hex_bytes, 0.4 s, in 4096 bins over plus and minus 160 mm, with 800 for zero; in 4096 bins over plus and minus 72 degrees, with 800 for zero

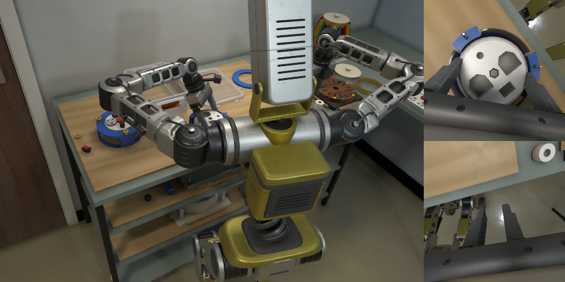R 425 719 1115, 1 100 0, 88 0 47, 26. L 51 808 1040, 44 88 -15, -34 0 -94, 97. Base. Camera 1705, 5 66 75, 100 -7 0

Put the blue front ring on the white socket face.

800800800800800800C3A81B8017CD800800800000800800800
